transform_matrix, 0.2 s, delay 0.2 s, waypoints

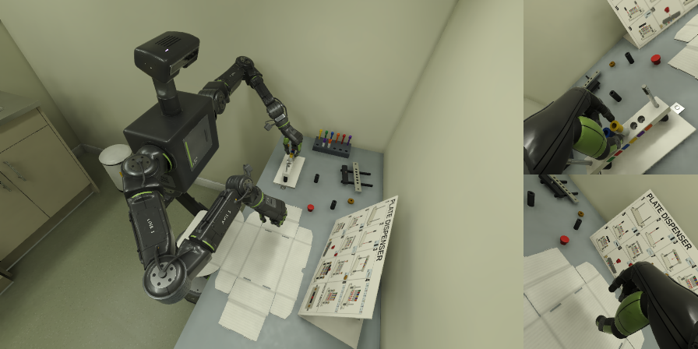R 414 -104 172, 0 0 -100, 94 33 0, 28, tips 15 17 124, 15 76 125, 6 43 74, -10 40 66, -21 39 59. L 383 319 122, 4 -5 -100, -98 19 -5, 13, tips 15 -28 124, 15 -67 125, 6 -44 69, -10 -41 62, -22 -40 56. Base. Camera 525 -574 897, -22 66 -72, 95 32 1
right matrix: -0.335 0.942 -0.002 0.414 0.942 0.335 0.000 -0.104 0.000 -0.002 -1.000 0.172; gripper: 0.028; thumb: 0.015 0.017 0.124; index: 0.015 0.076 0.125; middle: 0.006 0.043 0.074; ring: -0.010 0.040 0.066; little: -0.021 0.039 0.059
left matrix: -0.197 -0.979 0.044 0.383 -0.980 0.195 -0.046 0.319 0.036 -0.052 -0.998 0.122; gripper: 0.013; thumb: 0.015 -0.028 0.124; index: 0.015 -0.067 0.125; middle: 0.006 -0.044 0.069; ring: -0.010 -0.041 0.062; little: -0.022 -0.040 0.056
base: 0.000 0.000 0.000

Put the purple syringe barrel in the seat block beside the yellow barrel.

right matrix: -0.335 0.942 -0.002 0.414 0.942 0.335 0.000 -0.104 0.000 -0.002 -1.000 0.173; thumb: 0.015 0.016 0.124; index: 0.016 0.076 0.125; middle: 0.006 0.043 0.073; ring: -0.010 0.041 0.065; little: -0.021 0.039 0.058
left matrix: -0.098 -0.994 0.042 0.389 -0.995 0.097 -0.035 0.331 0.030 -0.045 -0.999 0.152; gripper: 0.014; thumb: 0.016 -0.026 0.124; index: 0.015 -0.068 0.125; middle: 0.006 -0.044 0.073; ring: -0.010 -0.040 0.066; little: -0.021 -0.039 0.059
